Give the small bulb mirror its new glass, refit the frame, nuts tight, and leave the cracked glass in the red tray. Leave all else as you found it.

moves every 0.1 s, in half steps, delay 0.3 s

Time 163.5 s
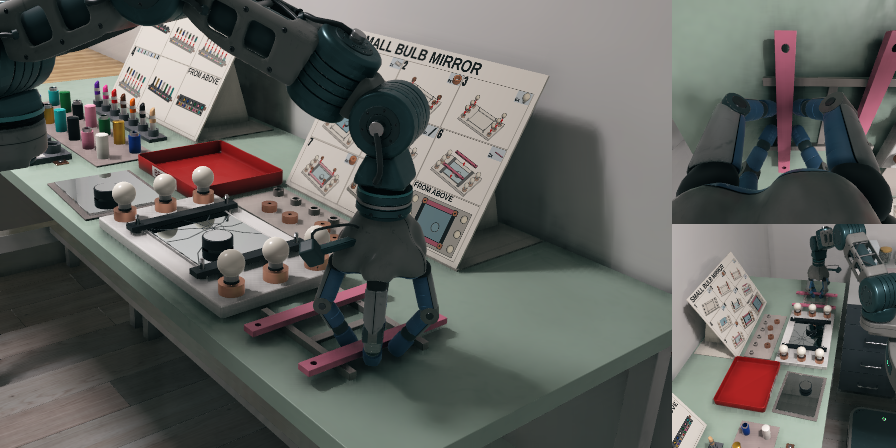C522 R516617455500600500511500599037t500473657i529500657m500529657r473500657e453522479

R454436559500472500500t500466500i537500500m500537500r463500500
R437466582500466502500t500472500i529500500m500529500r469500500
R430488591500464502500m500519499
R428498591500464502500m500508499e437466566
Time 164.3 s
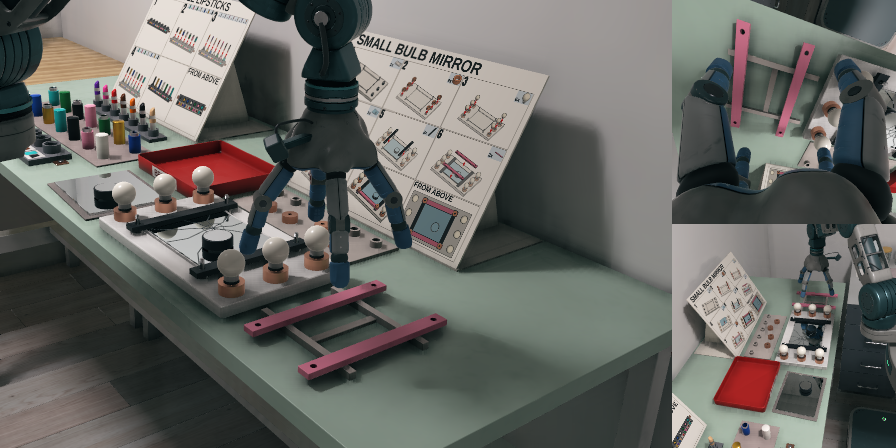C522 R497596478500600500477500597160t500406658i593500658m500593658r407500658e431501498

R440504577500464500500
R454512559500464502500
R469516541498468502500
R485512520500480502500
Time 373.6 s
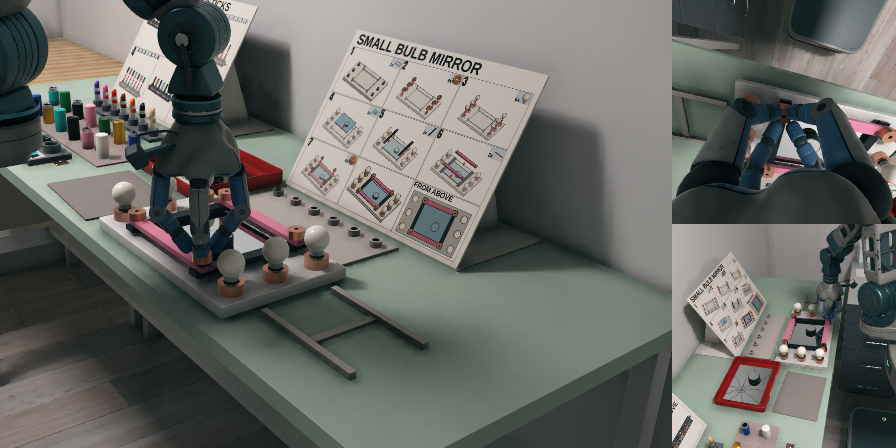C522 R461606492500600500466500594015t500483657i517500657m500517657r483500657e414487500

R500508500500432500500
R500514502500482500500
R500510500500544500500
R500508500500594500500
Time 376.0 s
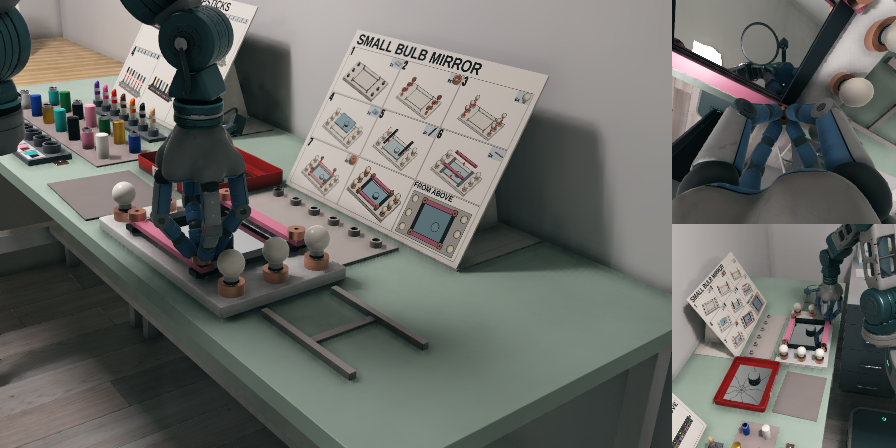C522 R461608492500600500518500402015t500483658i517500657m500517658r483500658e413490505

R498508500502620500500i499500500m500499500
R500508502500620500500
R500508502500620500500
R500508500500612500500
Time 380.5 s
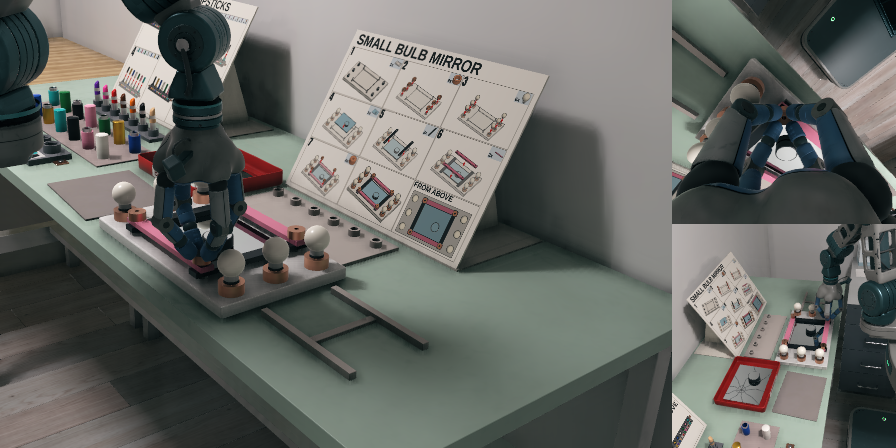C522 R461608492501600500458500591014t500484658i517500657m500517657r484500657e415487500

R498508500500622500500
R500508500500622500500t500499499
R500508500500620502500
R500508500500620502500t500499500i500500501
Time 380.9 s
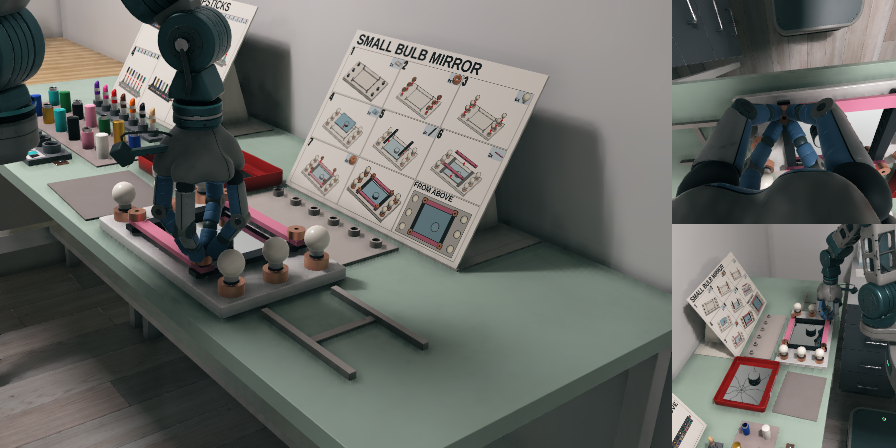C522 R461608492501600500543500590014t500484658i517500657m500517657r483500657e414488502

R498506500500620500500
R498506500500620500500i499500500m500499500r501500500
R498508500500620500500
R500508500500620500500i499500499
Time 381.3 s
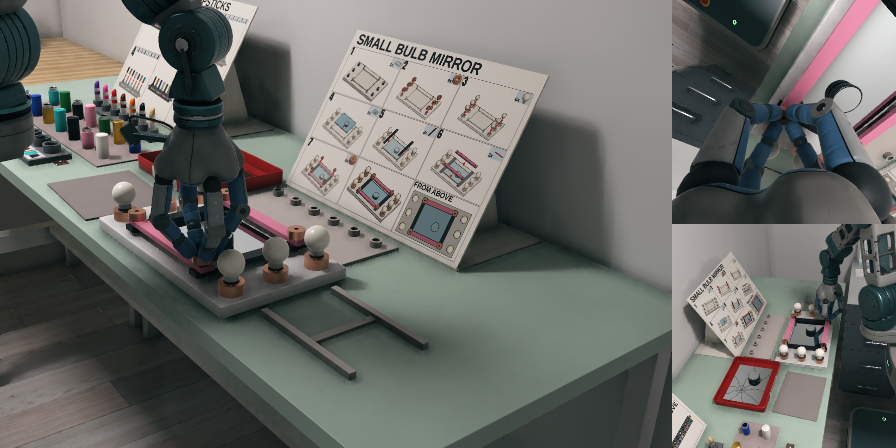C522 R461608492500600500597500525015t500483657i517500658m500517657r483500657e414488503

R498508500500620500500
R498508500502622500500
R498508500502620500500
R498508500500620502500
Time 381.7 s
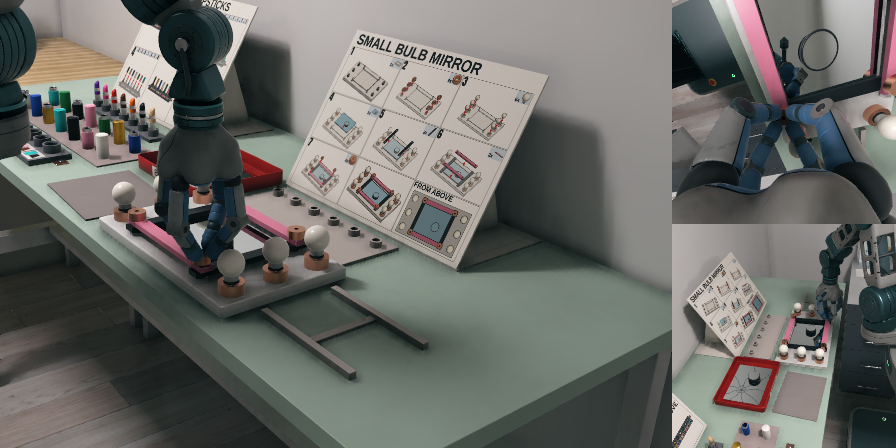C522 R461608492500600499581499442015t500483657i516500657m500516657r483500657e414489504

R498506500500620502500
R498508500500620500500
R498508500500620500500
R498506500500620500500
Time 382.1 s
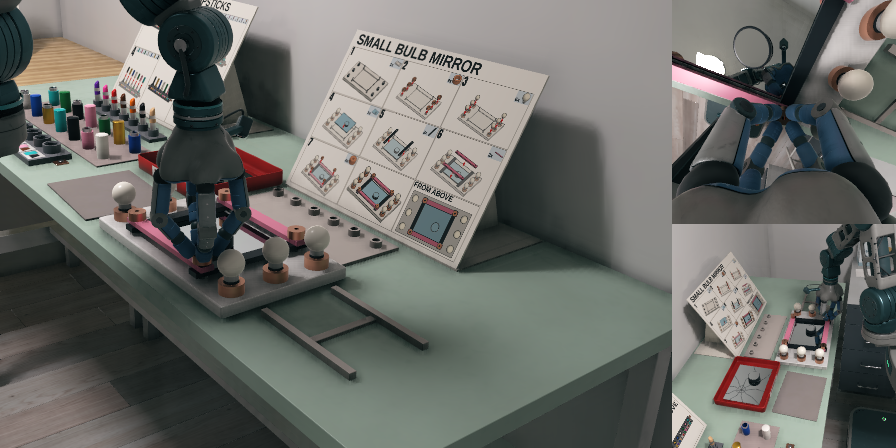C522 R461608492500600500507500400015t500483657i517500657m500516657r484500657e414490504

R500508500500620500500
R500508500500622500500
R500506500500614500500
R500508500500572500500
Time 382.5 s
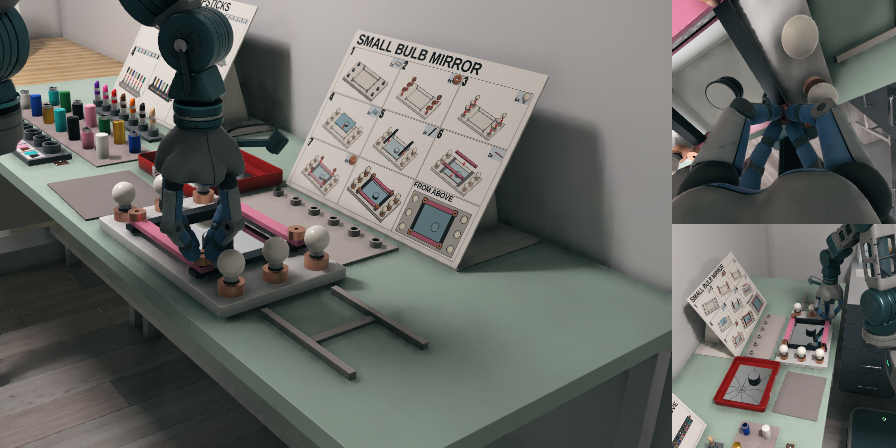C522 R461608492500600500428500430015t500483657i517500657m500516657r484500657e413490505

hold
R500506500500506500500
hold
hold
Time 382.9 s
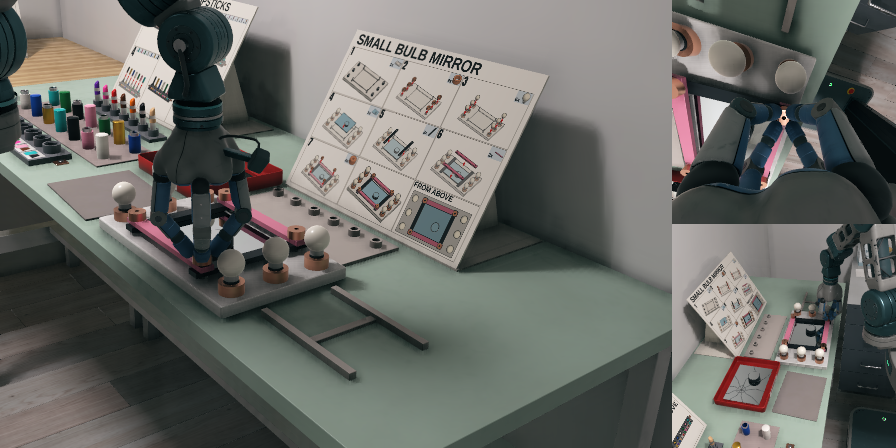C522 R461608492500600500401500487015t500483657i516500657m500516657r484500657e413490505

R500500500
R500492500500494500500
R500492500500452500500t500499500i501500500m500501500r499500500e491502505
R500496500500408500500i502500500m500502500r498500500
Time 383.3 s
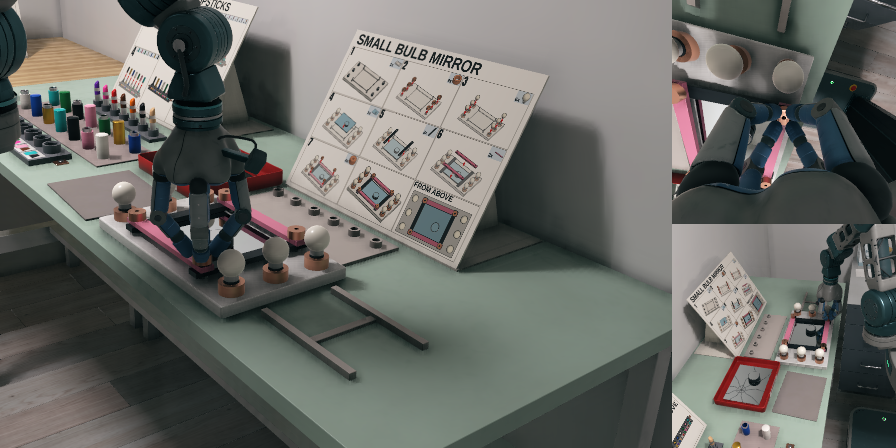C522 R461608492500600500401500488015t500483657i517500657m500516657r483500657e412490505

R498500500500388500500
R500500500500384500500
R500500500500382500500
R500500500500382500500
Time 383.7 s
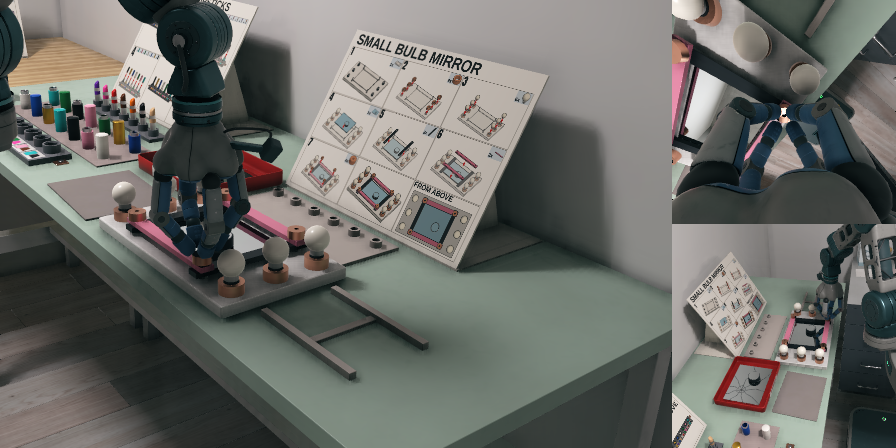C522 R461607492500600500423500437017t500482657i518500657m500518657r482500657e412490505

R500500500500382500500
R500500500500382500500
R500500500500382500500
R502500500500384500500
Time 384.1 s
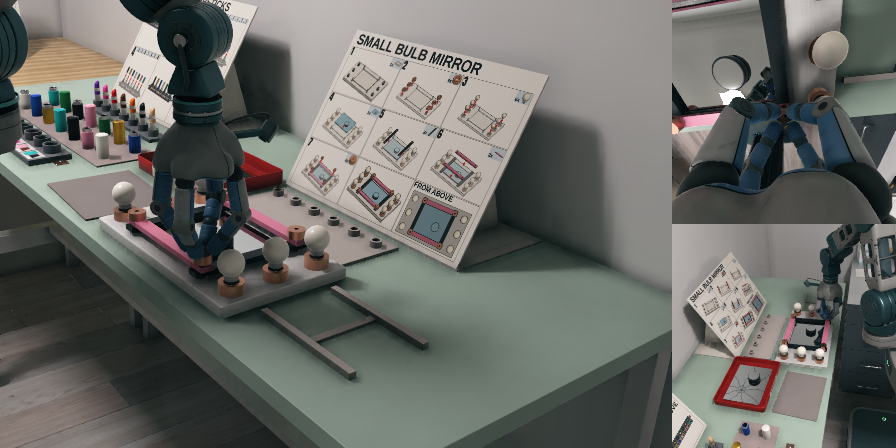C522 R461607492500600500499500400017t500482657i518500657m500518657r482500657e412490505

R500502500500384500500
R500502500500382500500
R500500500500382500500
R500500500500382500500
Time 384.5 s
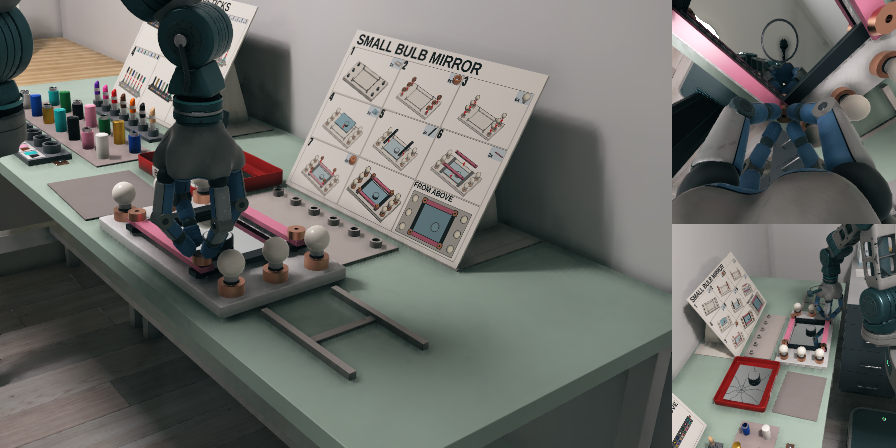C522 R461607493500600500576500435017t500482657i518500657m500518657r482500657e413489504

R500500500500382500500
R500500500500384500500
R500500498498384500500e500500502
R500500498498382500500
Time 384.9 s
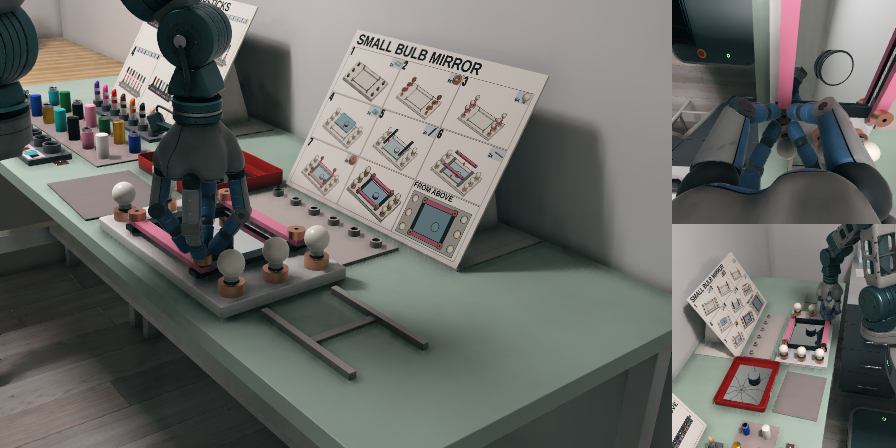C522 R461607493500600500598500517017t500482657i518500657m500518657r482500657e413488503

R500500502500382500500
R500500500500382500500
R500500498500384500500
R498500500500384500500
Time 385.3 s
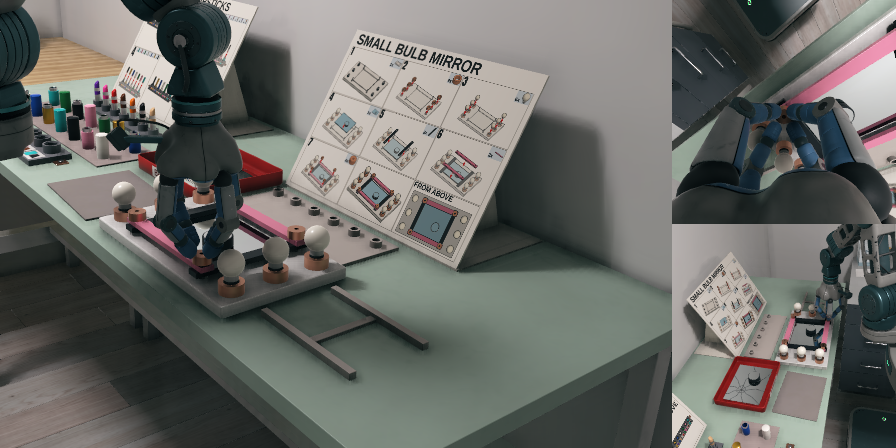C522 R461607493500600500550500587017t500482657i518500657m500518657r482500657e414488502

R500500500500382500500
R500500500500382500500
R500500500500382500500
R500502500500390500500
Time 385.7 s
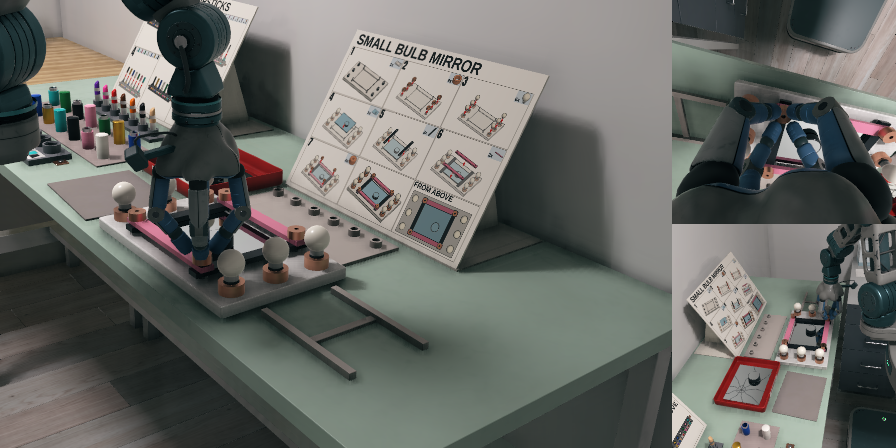C522 R461607492500600500466500594017t500482657i518500657m500518657r482500657e414487501

R502508500500432500500
R500516500500484500500
R498512500500546500500
R498508500500594500500
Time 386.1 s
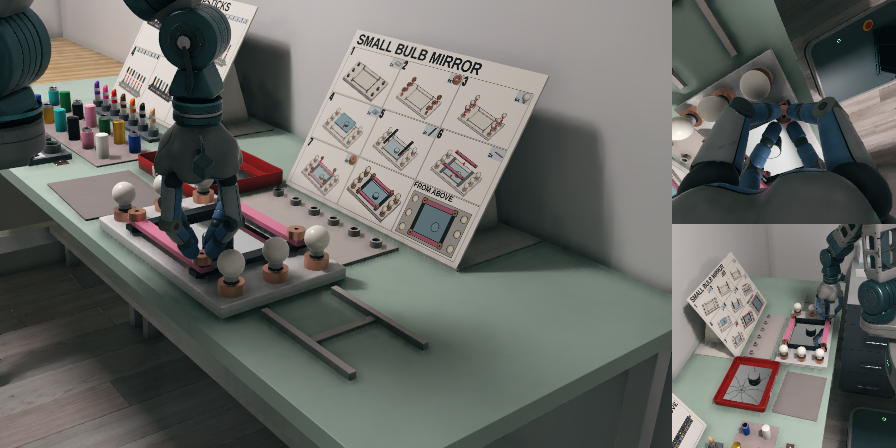C522 R461608492500600500412500547017t500482657i518500657m500518657r482500657e416486498

R500508500500616500500i501500501e500508516
R500508500500620500500
R498508500500620500500
R500508500500620502500
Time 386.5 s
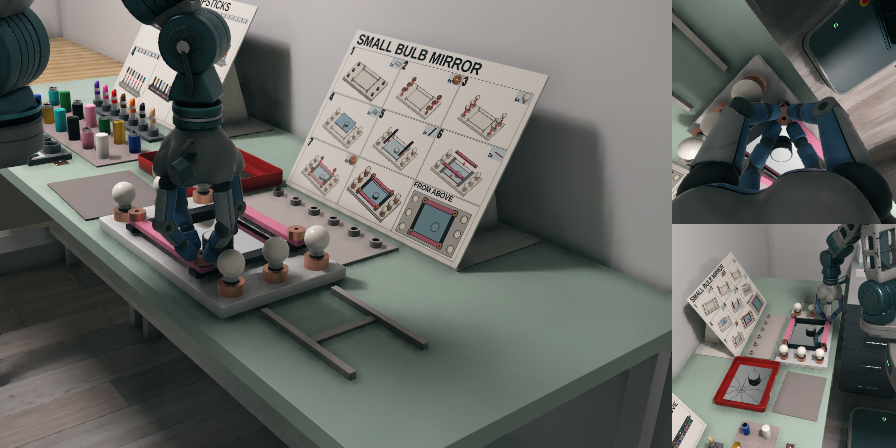C522 R461608492500600500449500586018t500482657i518500657m500518657r482500657e416487500

R500508500500620502500t500500501r500500501
R500508500500620500500
R498508500500620500500i500500501r499500501
R498508500500620502500m500501501
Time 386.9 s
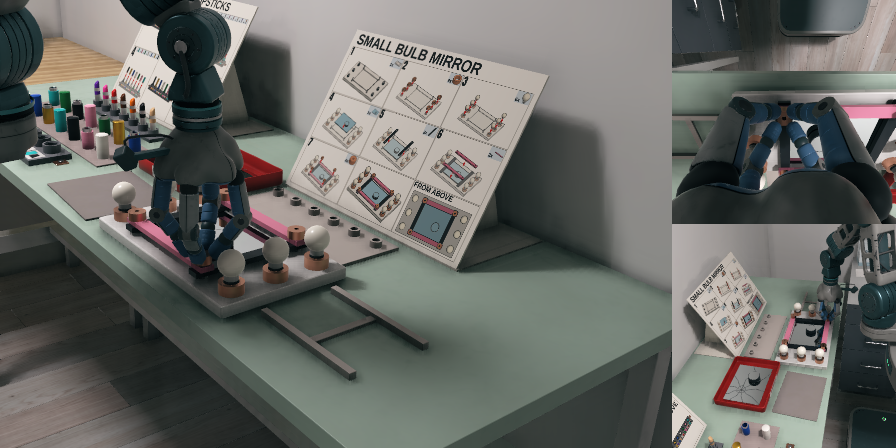C522 R461608492500600500533500594018t500481657i518500657m500518657r482500657e415488502

R500508500500620502500
R500508500500620500500
R500510500500620500500
R500510500500620500500
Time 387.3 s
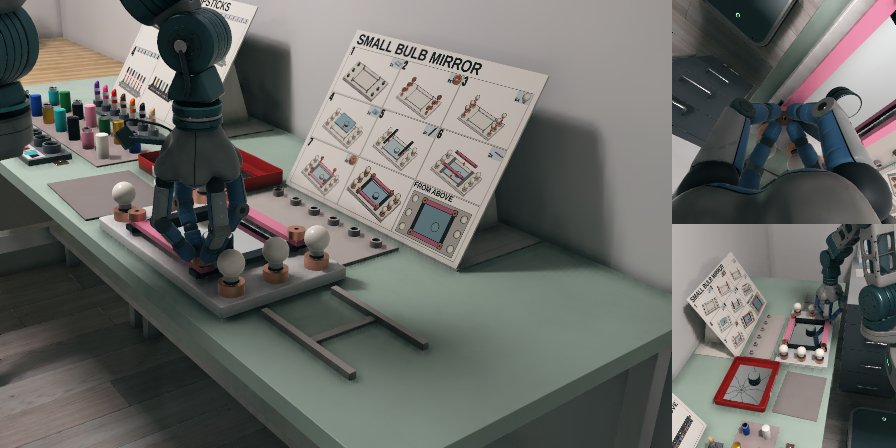C522 R461608492500600500593500536018t500481658i518500658m500519658r482500658e415489503

R500508500500622500500t500500499
R500508500500622500500
R500508500502620500500
R498508500502620500500m500499500
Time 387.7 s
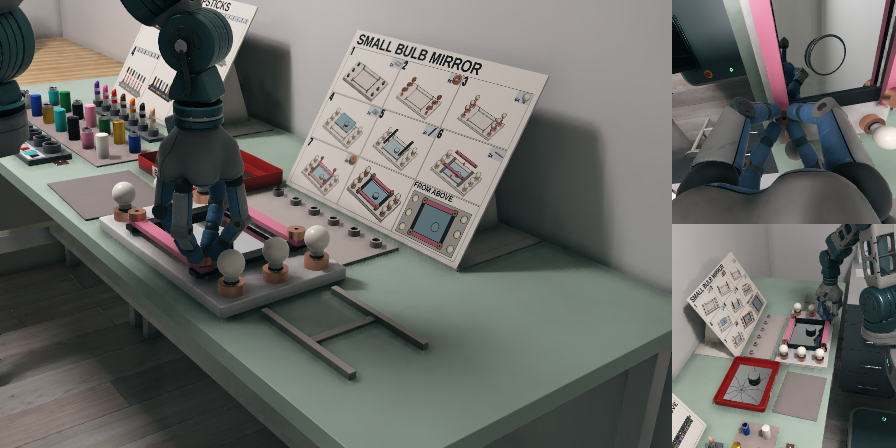C522 R461608492500600499587500451018t500481658i518500658m500519658r481500658e414489504

R498508500500620500500t500501500
R498508500500620502500
R498508500500620502500
R498508500500620500500
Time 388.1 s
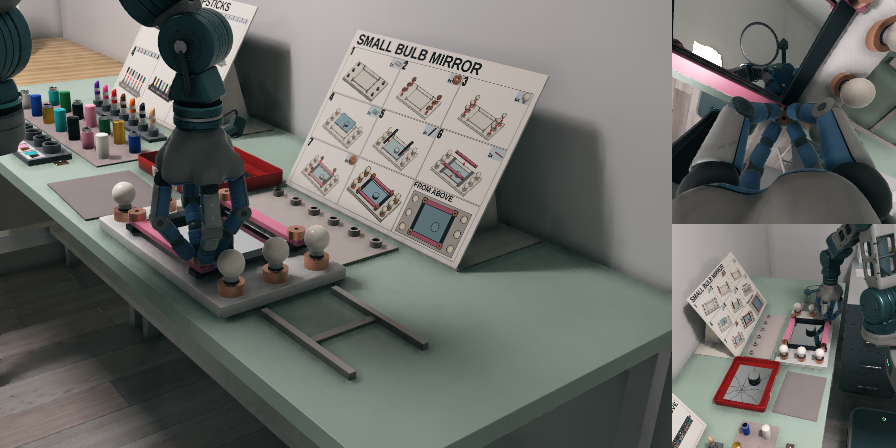C522 R461608492500600500518500402018t500481657i518500658m500519658r481500658e414490504

R498508500500620500500t500501500i501500500
R498508500500620500500r501500500
R498508500500620500500e497510505
R498508500500612500500
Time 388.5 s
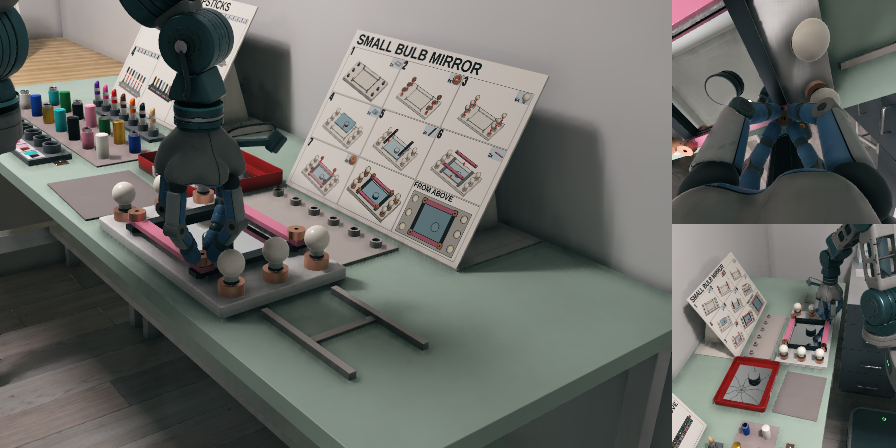C522 R461608492500600500436500423018t500481657i518500658m500519658r481500658e414490505

R498508500500572500500
R500508500500528502500
hold
R500508500500502500500i499500500
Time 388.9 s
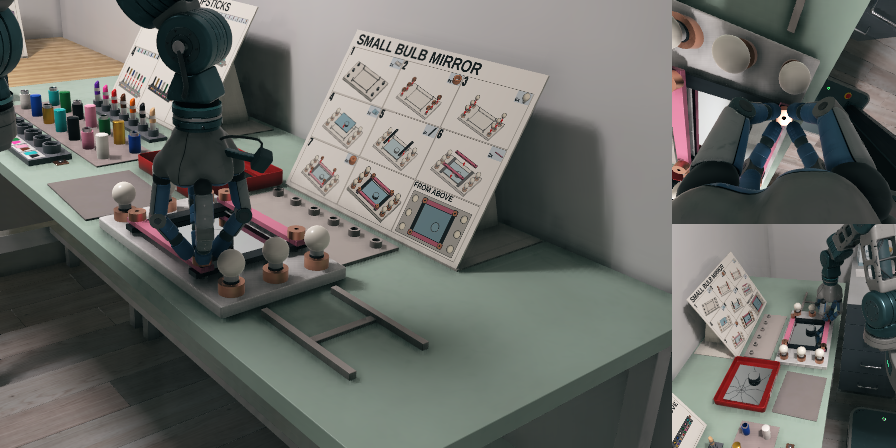C522 R461608492500600500401500485018t500481658i519500658m500518658r482500658e412491505

hold
hold
R500502500t500495499i505500499m500506499r494500499
R500498500500494500500t500491499i509500499m500510499r490500499
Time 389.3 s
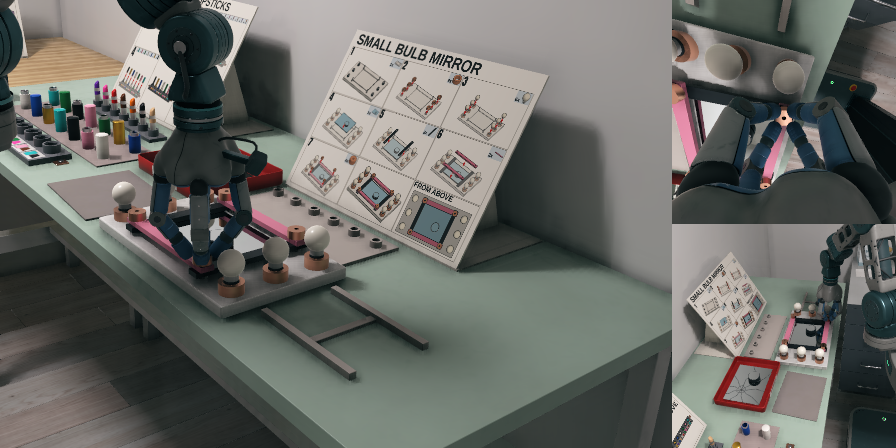C522 R461608492500600500401500488018t500481658i519500658m500519658r482500658e413491505

R500496500500452500500t500490500i510500499m500510499r489500499
R500494500500408500500t500496500i505500500m500505500r495500500
R498496500500386500500t500500501i501500501m500501501r499500501
R498500500500382500500m500499501r502500501
R500500500500382500500
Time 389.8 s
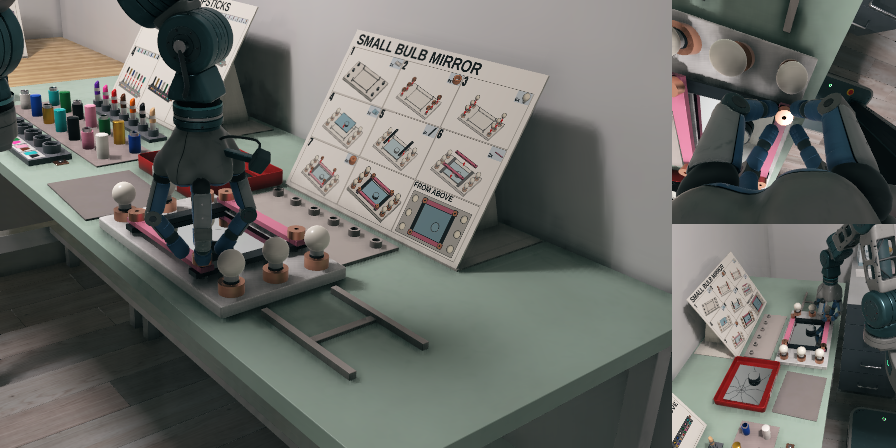C522 R461608492500600500407500464036t500472657i527500657m500527657r472500657e412491505

R502500500500380500500m500499500r501500500
R500500500500380500500
R500500500500382500500
R500500500500382500500
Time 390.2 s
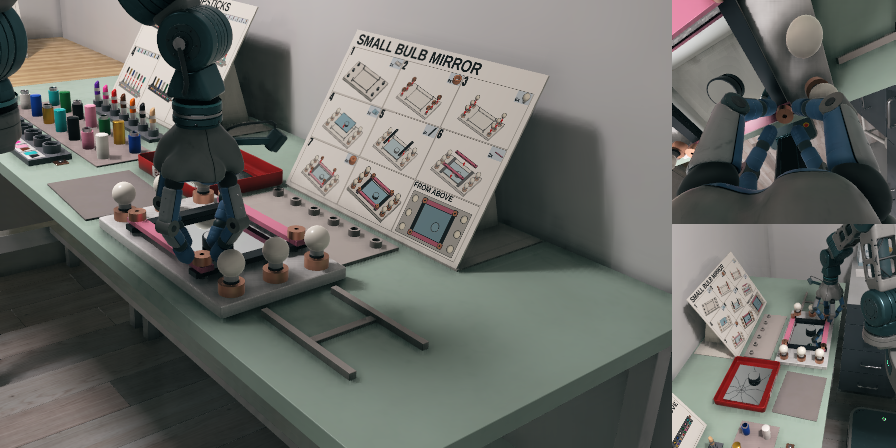C522 R461607493500600500468500405035t500473658i527500658m500527658r473500658e413490505

R500500498500382500500
R500500500500382500500
R500500500500382500500e500502502
R500500500500380500500
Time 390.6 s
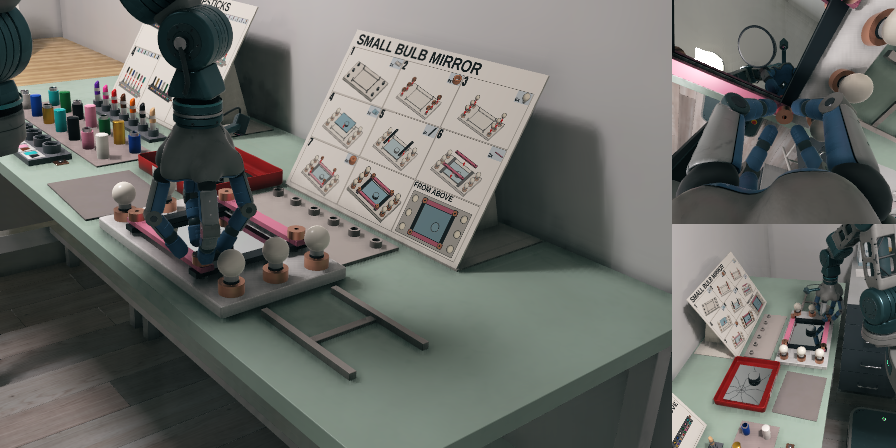C522 R461607493500600500553500415035t500473658i527500658m500527658r473500658e413489504

R498500500500380500500
R502500500498382500500
R502500500498382500500
R500500500500382500500
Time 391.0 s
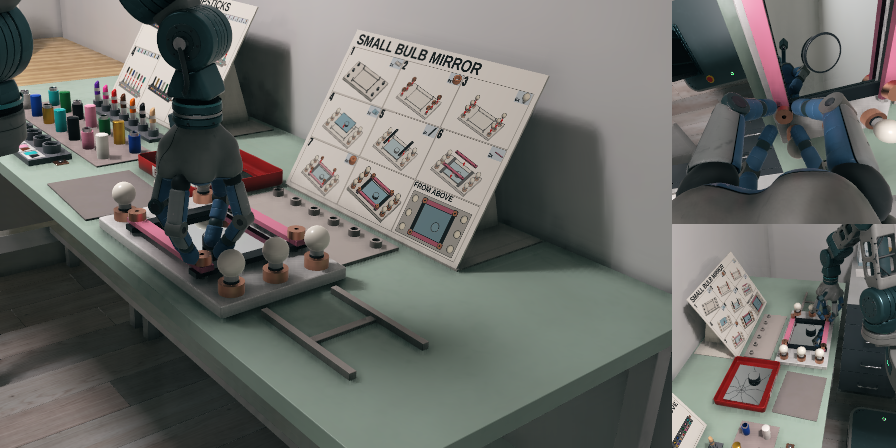C522 R461607493500600500599500488035t500473658i527500658m500527658r473500658e413489504

R500500498500382500500
R500500500500382500500
R498500502500380500500
R500500500500380500500
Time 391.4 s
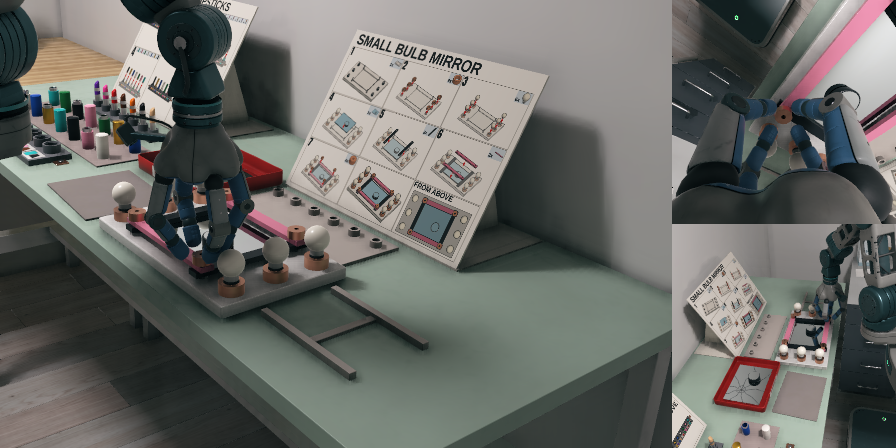C522 R461607492501600500573499569035t500473658i527500658m500527658r473500658e414488503

R500502498498390500500
R500510500498432500500
R500514502500474500500
R500510500
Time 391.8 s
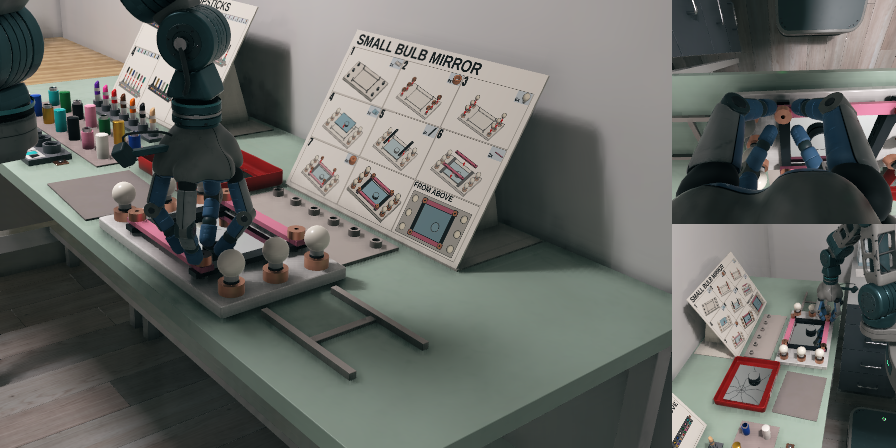C522 R461607492500600500493500600035t500473658i527500658m500527658r474500658e415487501

R500504498
hold
R500500500
Rt500506500i494500500m500494500r505500500
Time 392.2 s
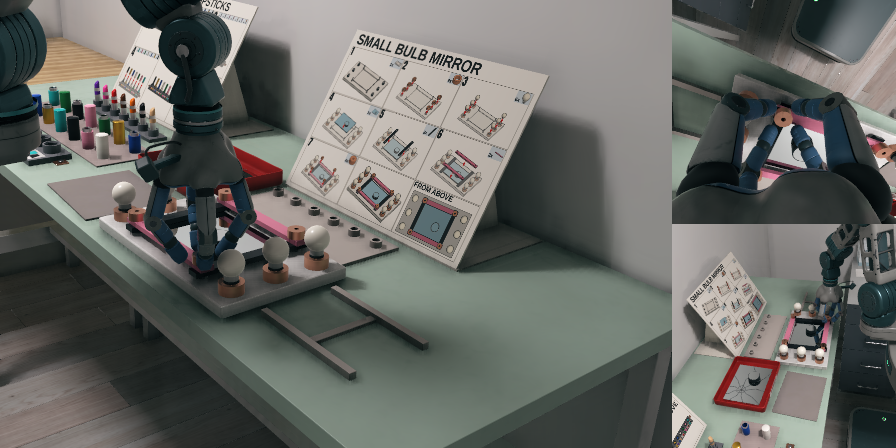C522 R461610493500600500472500596035t500473658i527500658m500527658r474500658e417488501

hold
Rt500506500i494500500r505500500
Rt500506500i494500500m500494500r505500500
Rt500501500i494500500m500494500r505500500
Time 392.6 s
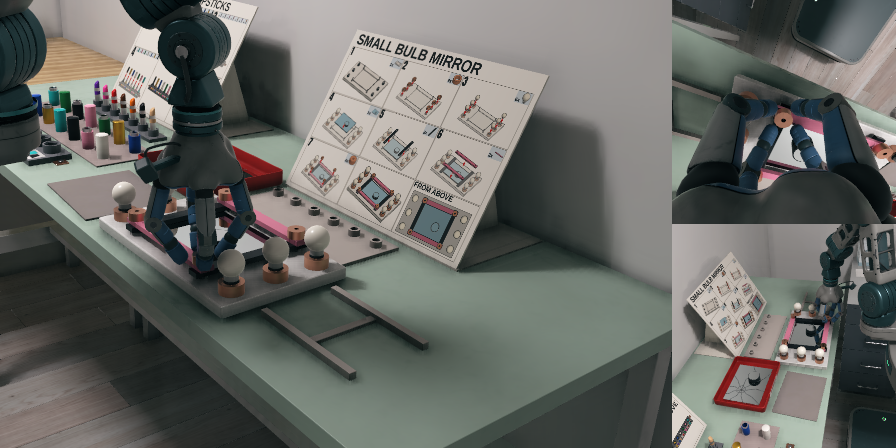C522 R461610492500600500473500596026t500478658i523500658m500523658r477500658e417488500

Rt500503499i498500499m500498499r502500499
Rt500512493i484500491m500484491r516500491
Rt500522487i470500481m500471481r530500481
Rt500527483i462500473m500462473r538500473
Rm500463474
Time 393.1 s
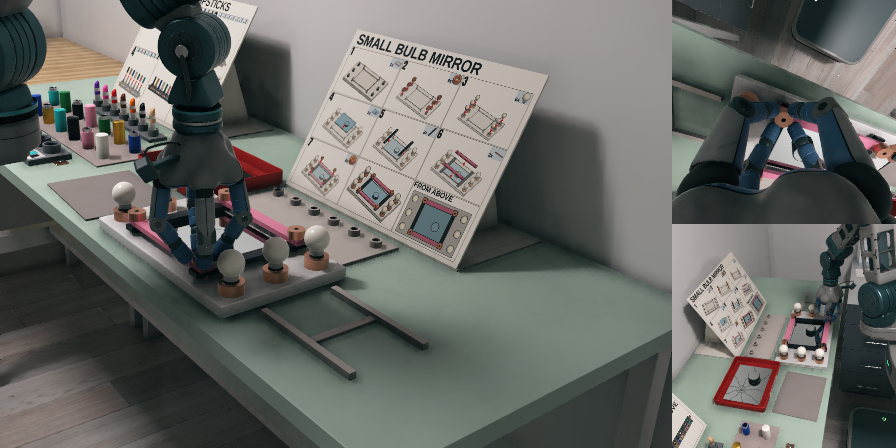C522 R461609492500600500473500596022t500479659i520500658m500521658r479500658e416488501

Ri464500474r536500475
hold
Rt500525485
hold
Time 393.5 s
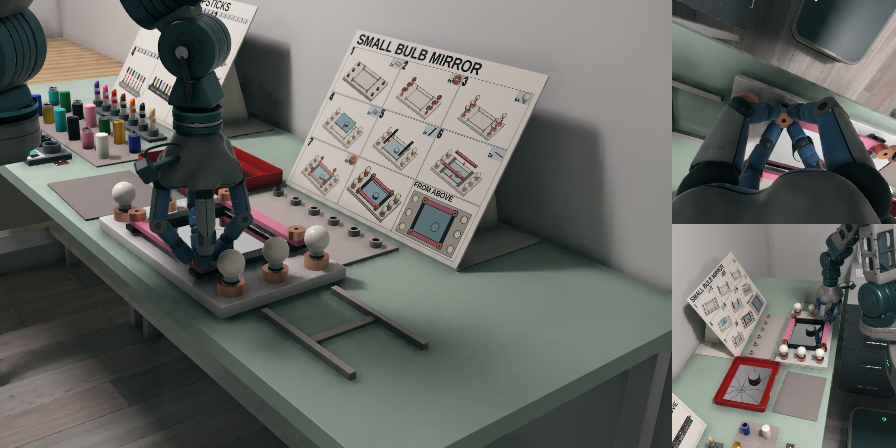C522 R461610492500600500473500596018t500482657i518500657m500519657r481500657e417488500

hold
hold
hold
R500496500
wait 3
R500496500500546500500
R500496500500594500500
R500498500500612500500
R500498500500612500500
R500498500500612500500
R500496500500610500500
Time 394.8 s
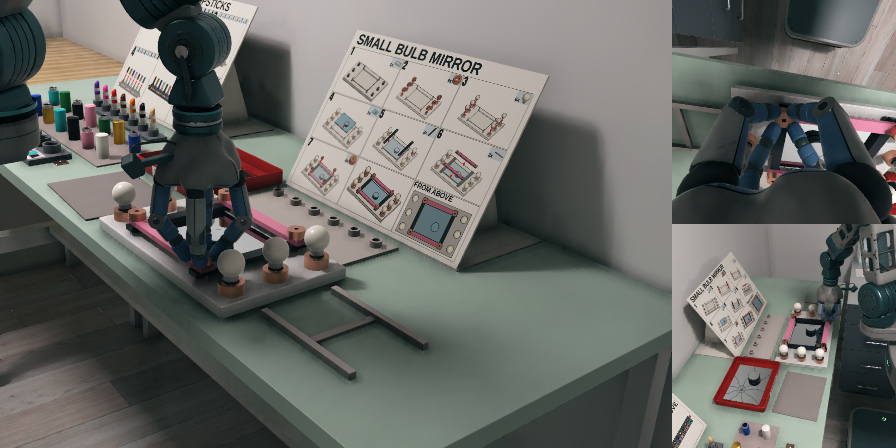C522 R461610492500600500516500599018t500482657i518500657m500519657r481500657e416488501

R500498500500610500500
R500498500500612500500
R500498500500612500500
R500502500502612500500i466500476m500467476r531500478
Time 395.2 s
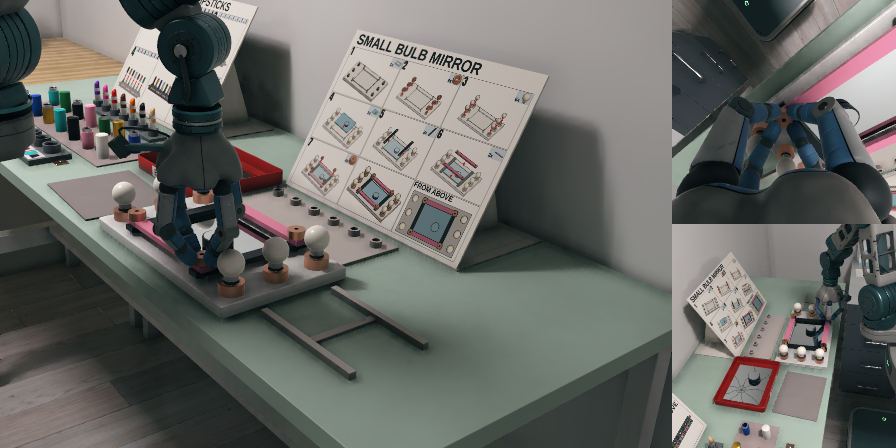C522 R461609492501600500583500555018t500482657i518500657m500519657r481500657e415489503

R500506500502612500500
R500506500502612500500
R500506500500612500500
R500506500500612500500e497508507
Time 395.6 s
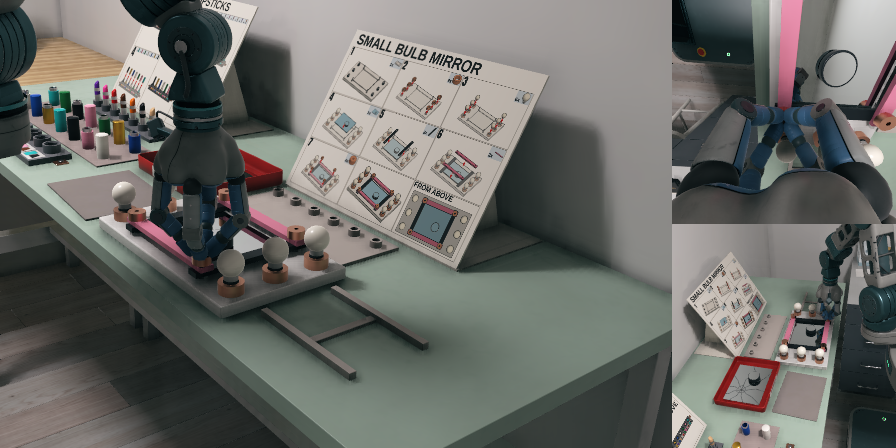C522 R461609492500600499597500475006t500487654i512500654m500512654r487500654e414489504

R500506500502612500500
R498506500502608500500
R500506500500598500500
R500506500500584500500
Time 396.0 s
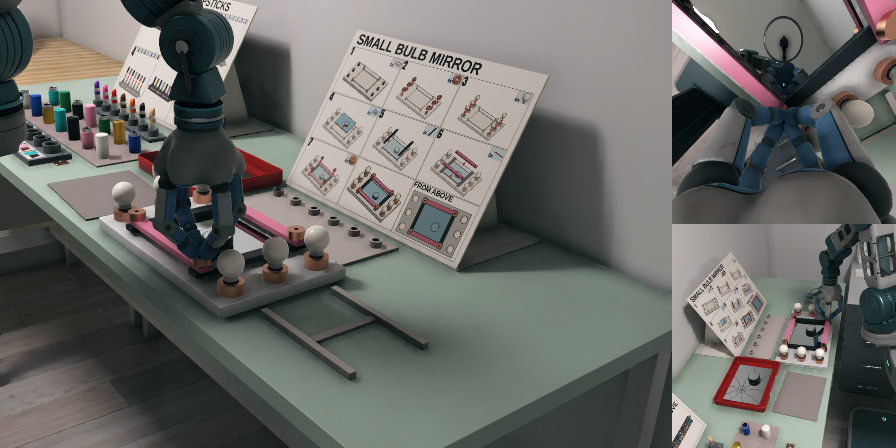C522 R461609492500600499547499412006t500487654i512500654m500512654r487500654e414490504

R500506500500570500500
R500506500500558500500
R500506500500552500500
R500506500500552500500
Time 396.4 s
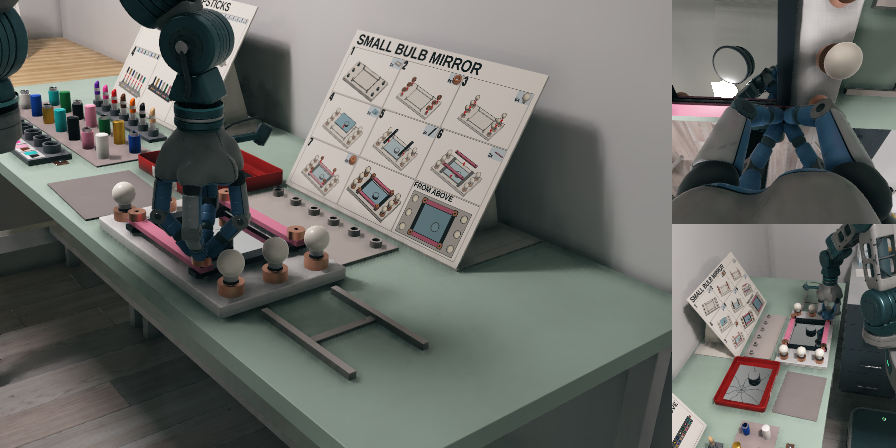C522 R461609492500600500480500402006t500487654i512500654m500512654r487500654e414491505

R500506500500552500500
R500506500500552500500
R500506500500552500500
R500506500500552500500
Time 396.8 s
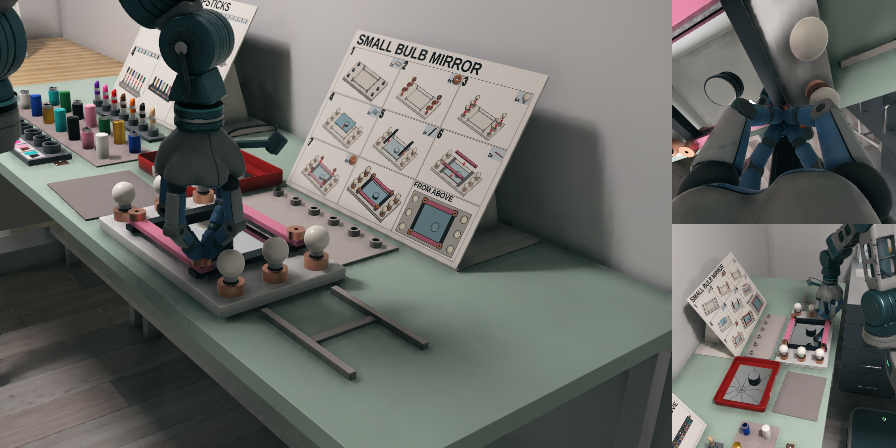C522 R461609492499600500444500417006t500487654i512500654m500512654r487500654e413491505

R500506502500554500500
R500506502500552500500
R500506502500540500500
R500506500500526500500
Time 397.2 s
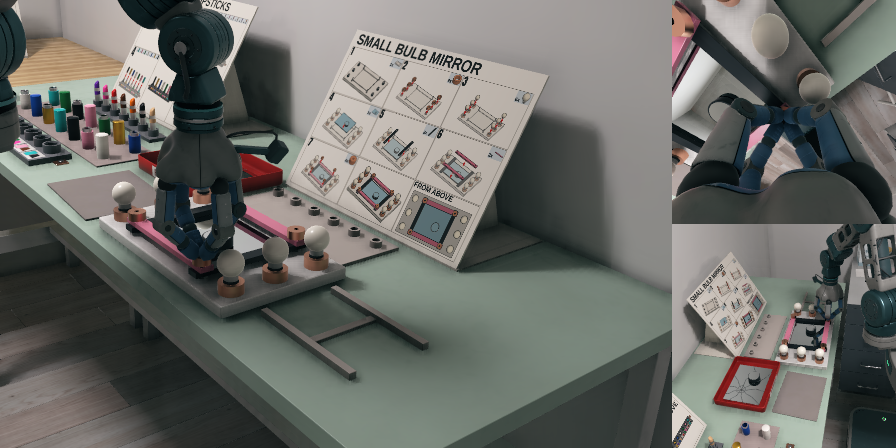C522 R461609492500600501418500443006t500487654i512500654m500513654r487500654e413491505

R500506500500520500500
R500506500500520500500
R500500500500494500500
hold
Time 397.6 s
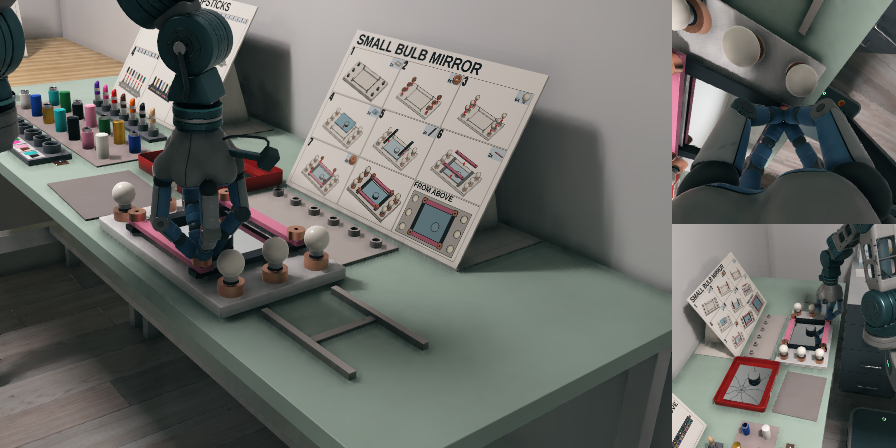C522 R461609492500600501406500465007t500487654i512500654m500513654r487500654e413491505

hold
hold
hold
R500502500t500517489i473500481m500474481r526500481
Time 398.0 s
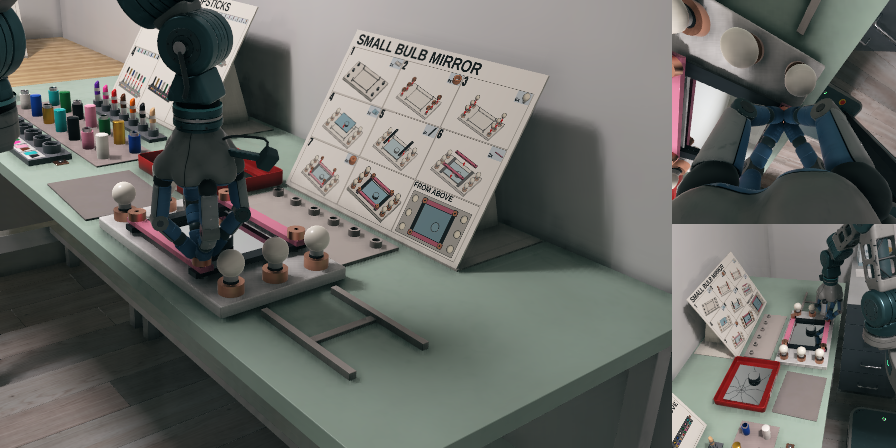C522 R461608492500600501406500465007t500487654i512500654m500513654r487500654e413491505

Rt500508496i486500492m500486492r514500492
Rt500496502i502500501m500502501r498500501
R500498500t500492503i509500503m500508503r492500503
R500484500t500490503i510500503m500510503r491500503
R500466500t500491503i509500503m500508503r492500503
R500442500t500498501i504500501m500503501r497500501
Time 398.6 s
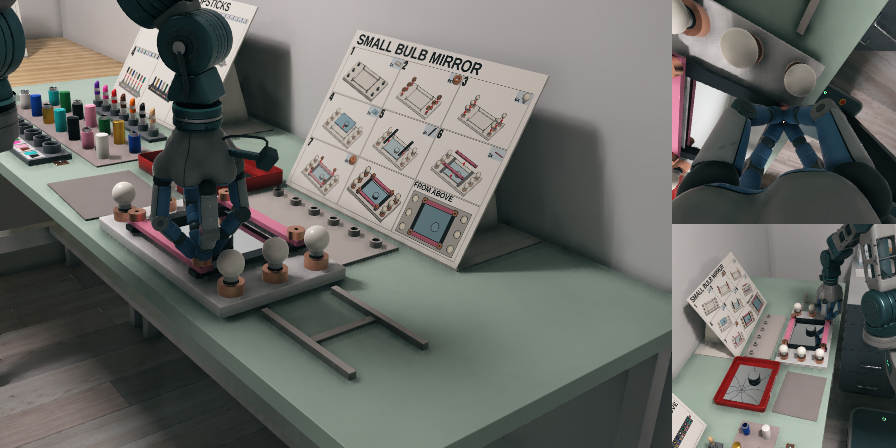C522 R461608492500600501406500465010t500485655i514500655m500514655r485500655e413491505

R500432500i501500500
R500454500
Ri499500500
R502498500
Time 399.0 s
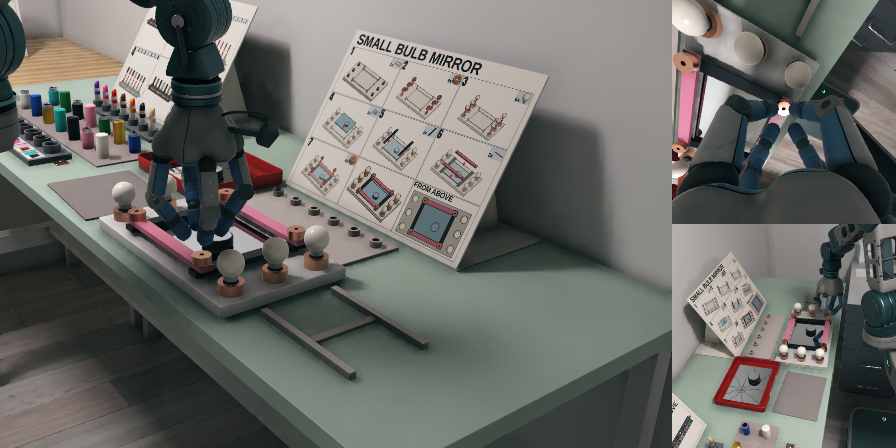C522 R461597492500600500407501464025t500478658i522500657m500521658r478500657e406488507

hold
R498494500498494500500t500495500i506500500m500506500r494500500
R486468498498466500500t500483500i518500500m500518500r482500500
R473438494500436500500t500472500i529500500m500529500r471500500
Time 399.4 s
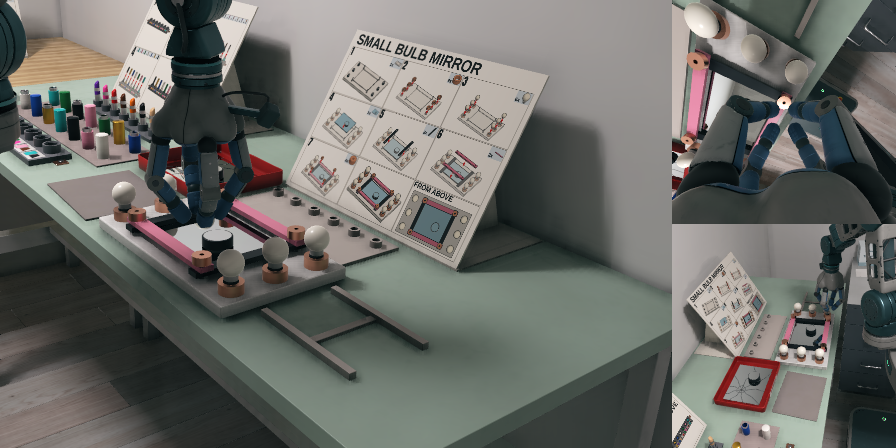C522 R461595492500600501407500464024t500478658i521500657m500521658r478500657e405487507

R462418491500422500500t500465500i536500500m500536500r464500500
R462416491500418502500t500463500i539500500m500539500r462500500
R467424493500418502500t500464499i540500499m500539499r461500499
R471436494500418502500t500468499i535500499m500534499r465500499
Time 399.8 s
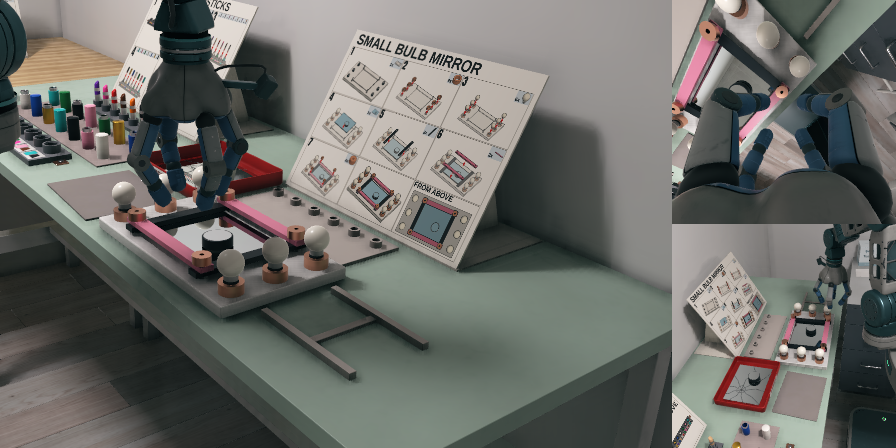C522 R456584491501600500428501431077t500451658i547500658m500547658r453500658e394484509

R477450495500418502500r477500499
R485466496500424502500
R493482497500452502500
Rm500501500
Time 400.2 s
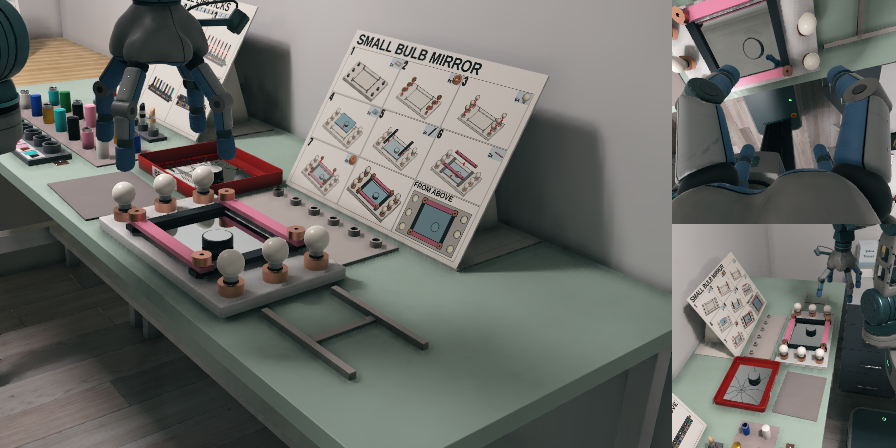C522 R449569490501600500481500402160t500409658i591500658m500590658r410500658e384484512

hold
hold
hold
hold
